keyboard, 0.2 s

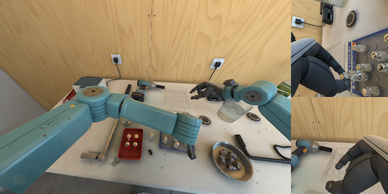R 246 333 377, -69 71 16, 23 0 97, 17, tips 15 25 125, 15 69 126, 7 44 74. L 148 418 262, -27 88 38, -81 0 -59, 3, tips 15 -34 124, 16 -59 125, 7 -45 62. Base. Head 6 43. Camera 534, 0 68 73, 100 0 0

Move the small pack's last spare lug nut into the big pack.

R> x1 L> d15 f9 s3 i4 e4 j2 x3
